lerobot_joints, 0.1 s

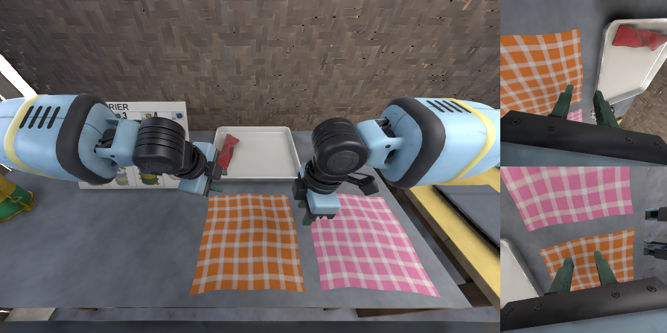R joints 130 38 -103 123 96 -80 -7, 404 -135 928, 0 1 -100, -100 0 0, 37. L joints 132 39 -106 123 73 -59 -15, 487 81 951, 38 -30 -88, 87 -20 44, 36. Torso joints 398. Base. Head 0 46. Camera 198 0 1304, 70 0 -72, 0 -100 0
{"right_j1.pos": 130.3, "right_j2.pos": 38.1, "right_j3.pos": -103.1, "right_j4.pos": 123.0, "right_j5.pos": 95.9, "right_j6.pos": -80.0, "right_j7.pos": -6.8, "right_grip.pos": 33, "left_j1.pos": 132.1, "left_j2.pos": 38.7, "left_j3.pos": -105.8, "left_j4.pos": 122.7, "left_j5.pos": 73.5, "left_j6.pos": -58.8, "left_j7.pos": -15.5, "left_grip.pos": 33, "t1.pos": 398.2, "forward.pos": 0.0, "left.pos": 0.0, "turn_left.pos": 0.0, "pan.pos": 0.1, "tilt.pos": 45.8}

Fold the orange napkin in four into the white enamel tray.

{"right_j1.pos": 131.1, "right_j2.pos": 38.1, "right_j3.pos": -103.4, "right_j4.pos": 123.1, "right_j5.pos": 96.4, "right_j6.pos": -79.8, "right_j7.pos": -6.8, "right_grip.pos": 33, "left_j1.pos": 132.1, "left_j2.pos": 38.0, "left_j3.pos": -104.4, "left_j4.pos": 122.6, "left_j5.pos": 82.7, "left_j6.pos": -67.3, "left_j7.pos": -12.3, "left_grip.pos": 33, "t1.pos": 396.4, "forward.pos": 0.0, "left.pos": 0.0, "turn_left.pos": 0.0, "pan.pos": 0.0, "tilt.pos": 45.8}
